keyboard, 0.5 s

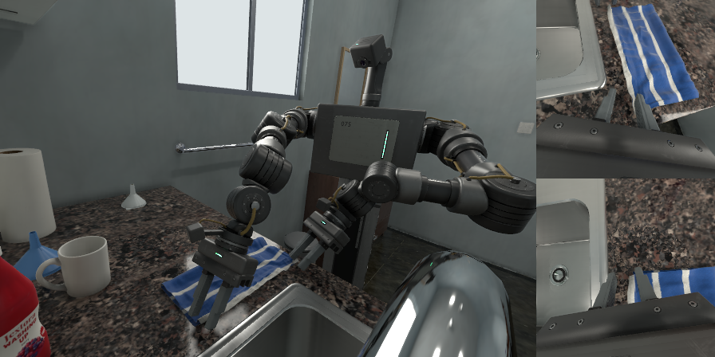R -89 366 353, -30 85 -43, -82 0 58, 33. L 101 365 532, -65 71 -28, -39 0 92, 33. Camera 396, 2 29 96, 100 -7 0

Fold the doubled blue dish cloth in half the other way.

R> a14 r55 w14 L> a14 r55 w15
